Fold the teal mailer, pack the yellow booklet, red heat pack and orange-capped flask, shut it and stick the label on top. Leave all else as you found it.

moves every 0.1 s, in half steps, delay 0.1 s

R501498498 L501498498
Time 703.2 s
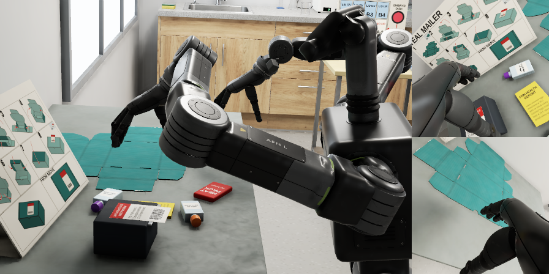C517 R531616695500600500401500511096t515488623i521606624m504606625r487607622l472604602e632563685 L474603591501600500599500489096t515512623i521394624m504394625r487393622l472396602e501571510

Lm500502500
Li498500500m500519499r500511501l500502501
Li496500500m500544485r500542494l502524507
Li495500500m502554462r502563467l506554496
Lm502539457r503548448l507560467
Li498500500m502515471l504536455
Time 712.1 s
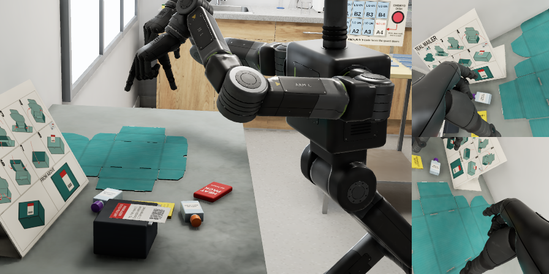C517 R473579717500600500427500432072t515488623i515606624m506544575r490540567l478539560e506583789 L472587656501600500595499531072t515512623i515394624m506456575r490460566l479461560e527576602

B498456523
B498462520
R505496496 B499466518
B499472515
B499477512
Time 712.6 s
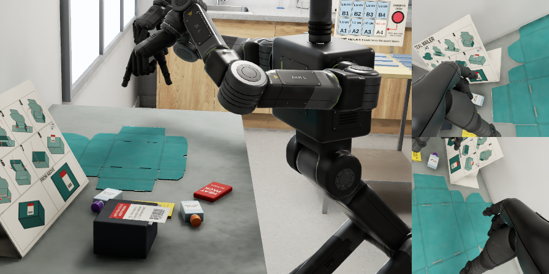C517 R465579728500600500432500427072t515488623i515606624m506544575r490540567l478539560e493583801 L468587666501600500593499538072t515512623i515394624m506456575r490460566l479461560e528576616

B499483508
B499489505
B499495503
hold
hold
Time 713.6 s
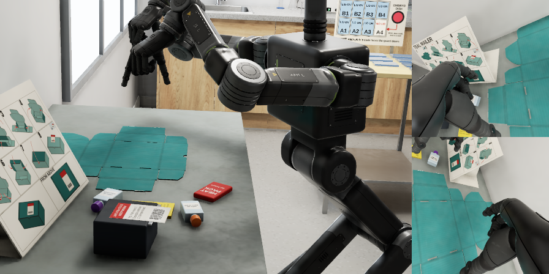C517 R462583730500600500435500424068t515491624i515603624m506544575r490540567l478539560e490585805 L469590672500600500593500537068t515509624i515397624m506456575r490460566l479461560e528576619

R474588484503480500500t500513500i500485497 L538568567500518503500t500487500i500515497e505484493
R468600482503478500500t500511496i500488493 L543576577499522504500t500489496i500512493e504476498
R468604482500476500500t500509491i500489486 L544582580499522504500t500491491i500511486e499474509
R470604481500476500500t501512484i500494491 L544580580500522503500t501488483i500504492e490492525
R468604482500478500500t500508488i500496493 L544582580500522503500t500492488i500504493
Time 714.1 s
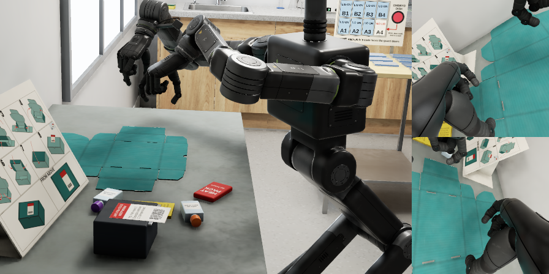C517 R455607726501600502450502413036t516511615i515581613m506544575r490540567l478539560e493595808 L478609690497600499598503521036t516489615i515419613m506456575r490460566l479461560e528572621

R471600482502480501500t500504492i501498495 L544580580500522503500t499496492i500503494
R476598483502482501500t499503501i500495498m500500499r500500499l501500499 L543580577499520504500t499497501i500506497m500500499r500500499l500500499
R480592483500484500500t500500499i500499498l501500500 L541578573499520504500t500500499i500501498r499500500l499500500
R484584484500486500500 L540578565500518503500l500500501
R489576485 L536576553500514503500l500500501
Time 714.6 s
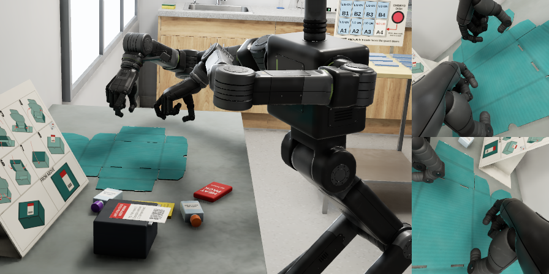C517 R448630722501600503464503407030t516516608i516577608m506544574r490540566l479539559e494604805 L487628709494600499600506504030t516484608i516422608m506456574r490460566l478461560e523582631

R494572484502496501500 L531572539500510503500e494556533
R500566486500498500500 L526568526r501500500e501572523
R502560487 L521564515e508590516
R504548488 L517554510e512584514
R501534491 L513540506e510556510
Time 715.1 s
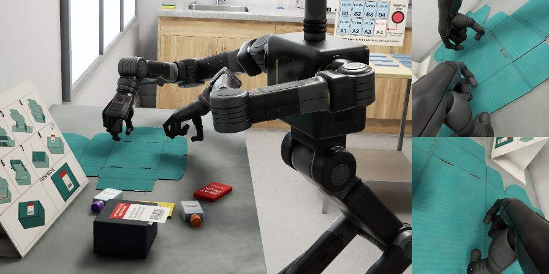C517 R447645719502600503466503406031t516515607i516578608m506544574r490540566l479539559e495609804 L492644715493600500600507500031t516485607i516422608m506456574r490460566l478461560e523596635

R502516497 L508520503e505524506
hold
R504498498
hold
hold
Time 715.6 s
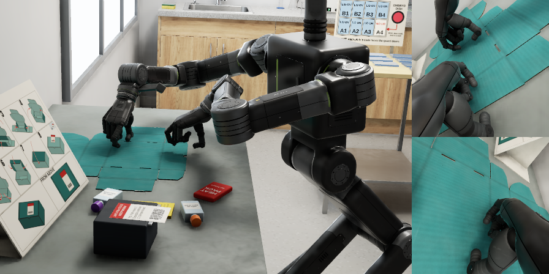C517 R447649718501600503466503406031t516515607i516578608m506544574r490540566l479539559e496611803 L493648716493600500600507500031t516485607i516422608m506456574r490460566l478461560e525603637

hold
hold
L504496498
hold
L504496498
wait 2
R503500500
R503506500
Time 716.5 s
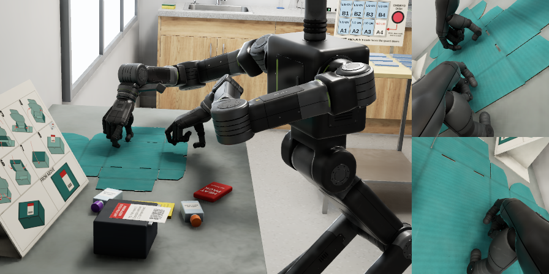C517 R447649718501600503466503406031t516515607i516578608m506544574r490540566l479539559e496611803 L494648716493600500600507500031t516485607i516422608m506456574r490460566l478461560e525603636

R502512501
R502514501
R503512500
R504512498
R503514500i500501500
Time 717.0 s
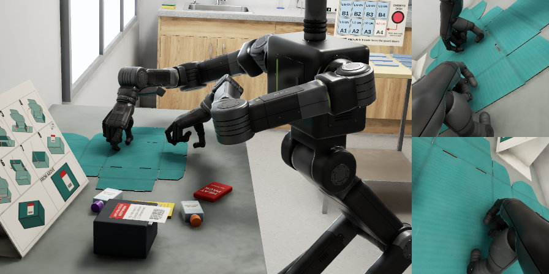C517 R447652718501600503466503406031t516515607i516577607m506544574r490540566l479539559e496612803 L494648716493600500600507500031t516485607i516422608m506456574r490460566l478461560e525603636

R503520500
R503522500i500502501
hold
R503522500
Ri499502502
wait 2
R503526500i499502503 L495502497e503510500
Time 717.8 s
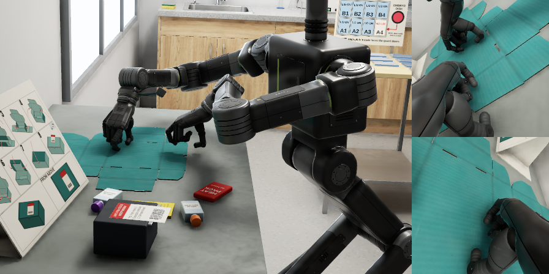C517 R447652718500600502466502406030t516516607i516578606m506544574r490540566l479539559e496612803 L494648716493600500600507500031t516485607i516422608m506456574r490460566l478461560e525603636

R503530500 L491508496e506520499
R503534500 L485516494501502498500e508528496
R503536500i499503503 L480520493e510526497
R503538500 L476516495e506518499
L478508497
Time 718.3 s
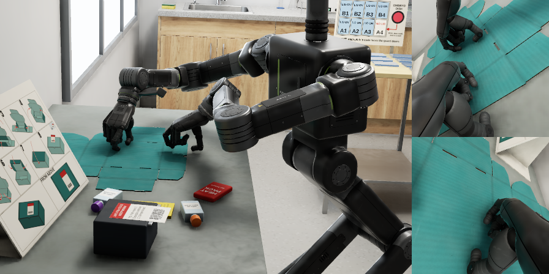C517 R447652718500600502465502406030t516516607i516578607m506544574r490540566l479539559e496613803 L492651715493600500600507499031t516485607i516422608m506456574r490460566l478461560e526607636

L481504499
R503540500i499504503 L485500497
hold
hold
Ri499504504
hold
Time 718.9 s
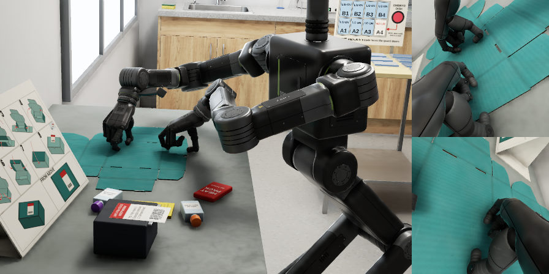C517 R447652718500600502466501406030t516515607i516578607m506544574r490540566l479539559e496613803 L489651715493600500600507499031t516485608i516422608m506456574r490460566l478461560e526608636

Lt500499500
Rt501500500i499505504
L495500497
L492502497
Ri499506504 L491502496t500499499
L491502496
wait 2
Rt501499500 L485502497t499498499
Ri498506504 L481500496
L478490497t499497499
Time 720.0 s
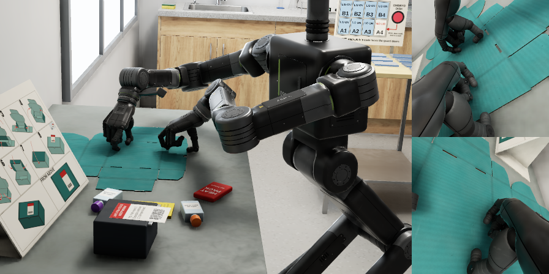C517 R447652718500600501466501406030t516516607i516578607m506544574r490540566l479539559e497613803 L488651715493600500600507499032t516486608i516422608m506456574r490460566l478461560e526608636

Ri498507504 L481480496
R503542500i498507505 L478468497t499494497
L478462497t499493496
L471460496t499492496
L466462496t499491495
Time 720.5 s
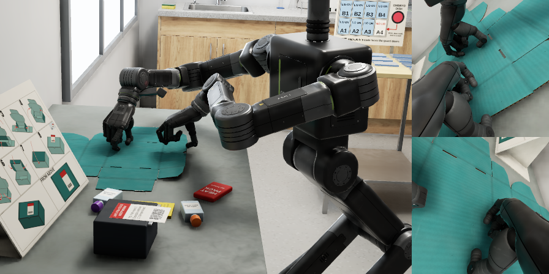C517 R447652718499600501466501406030t516516607i516578607m506544574r490540566l479539559e497613803 L487645715494600500600506499034t516489609i516422608m506456574r490460566l478461560e525605636

Ri498508505 L461464497
L461470497t499490494e491470506
Rt502499501 L478478497e490462500
R503544500 L505490493e493462495
L536514494t499498498m500500501e499486492
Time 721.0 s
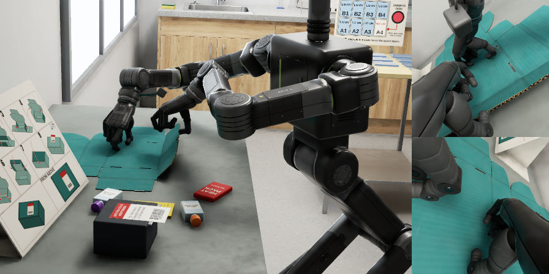C517 R447652718499600501466501406030t516516607i516578607m506544574r490540566l479539559e497613803 L483637715493600500600507499025t515479605i516422608m506456574r490460566l478461560e523598636

R504544501i498509505 L555528495500500500500t500505502e503508495
R504542501 L544530497t501507503
R504542501505500496500
Ri498510504
hold
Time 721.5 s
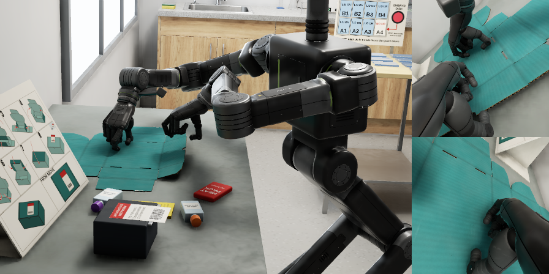C517 R447652718499600501466501406030t516515607i516578607m506544574r490540566l479539559e497613804 L491642715493600500600507499030t516484607i516422608m506456575r490460566l478461560e524599635

Rt501499500
L497502490
L498508482502500501500
Ri498510505 L498516464500500503500
L502524450499500504500
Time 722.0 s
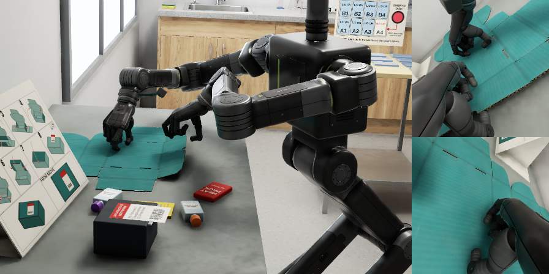C517 R447652718499600501466501406030t516516607i516578607m506544574r490540566l479539559e497613804 L491642713492600500600508499030t516484607i516422608m506456575r490460566l478461560e524599634

Rt502498501 L502528438501500506500
L502530435501500506500e526510440
Ri498511505 L496528440501500506500e524506449
L486526454499500504500
L475520470500500503500
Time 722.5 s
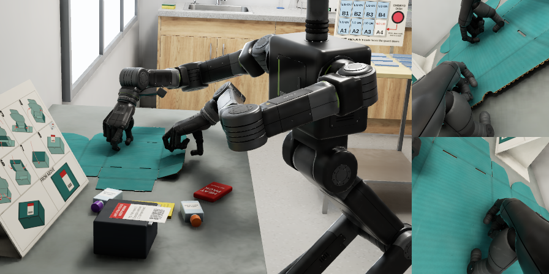C517 R447652718499600501466501406030t516516607i516578607m506544574r490540566l479539559e497613804 L492649700487599500599513500030t516484607i516422608m506456575r490460566l479461560e530602621

L462510485
L456490493
L458464497
L460446498e488462506
Rt501497501i497512505 L452442498e486458510
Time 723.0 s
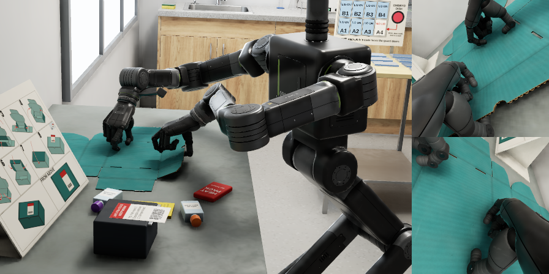C517 R447652718499600501466501406030t516516607i516578607m506544574r490540566l479539559e497613804 L483645697486599500599514499031t516485607i516422608m506456575r490460566l478461560e530599619

L441450497e486464512
L428462498t499499499e486474520
L421476498t499498499e488482521
L418494498e487492525
L426508497e490500525
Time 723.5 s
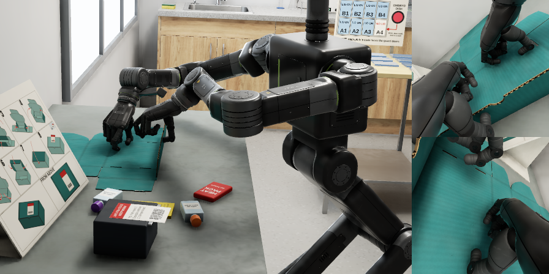C517 R447652718499600501466501406031t516516607i516578607m506544574r490540566l479539559e497613804 L468638697487599500599513499032t516486608i516422608m506456575r490460566l479461560e527593623

Ri498513505 L439516496t499497498
Rt500497501 L459516495
hold
L507500497
Ri497514504 L534488497
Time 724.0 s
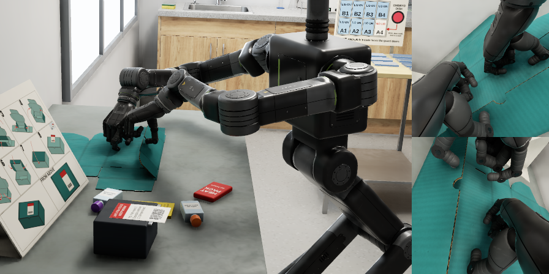C517 R447652718499600501466501406030t516516607i516578607m506544574r490540566l479539559e497613804 L460639697486599500599514499029t515483607i516422608m506456575r490460566l478461560e526594625

L558486497
L577494496t500501500e510498475
R503542500 L578494497e509496477
L570482496t501501500e506488482
Rt499497500 L551468497t501501500
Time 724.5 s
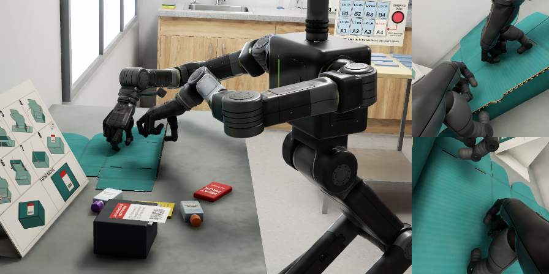C517 R447652718499600501466501406030t516516607i516578607m506544574r490540566l479539559e497613804 L477636697486599500599514499029t515483607i516422608m506456575r490460566l479461560e528593620

L534462497
L517470497
Rt499497501 L505484496t500501500
Ri497515504
hold
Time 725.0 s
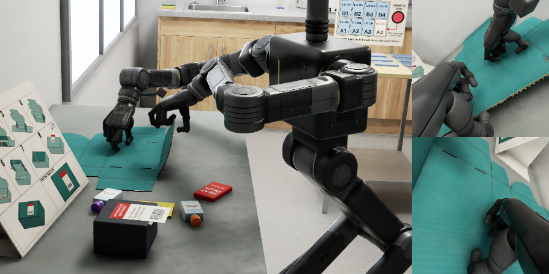C517 R447652718499600501465501406031t515516607i516578607m506544574r490540566l479539559e497613804 L482630697486599500599514499030t516484607i516422608m506456575r490460566l479461560e529590619

Rt500497501
R502540501
R498528506 L491496499500510497500
R492510511504500498500 L482492497498522496500
R482486519503502500500 L472484497497538493500
R470460525502506501500t499498500i498511504 L467480498497552490500
R461450531500518500500t500501499i499503501 L467478498497558490500
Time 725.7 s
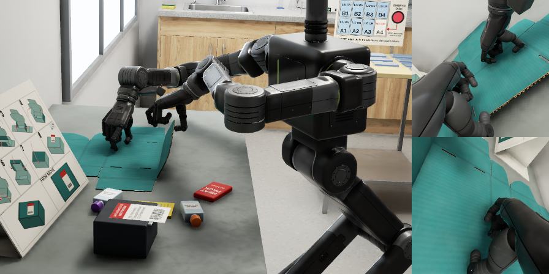C517 R445650721500600502465502406039t515513608i514591611m506544574r490540566l479539559e497611805 L478628697490599501598510482030t516484607i516422608m506456575r490460566l479461560e530588615

R456450530500530500500t500502499i501490498 L474482499497560493500
R451468534501544498500i502487496 L478490499498560496500e507490490
R443480535503554500500 L482498502497562498500
R436490538501560498500 L483508500496562499500
R436494535501562498500 L487516501494562498500
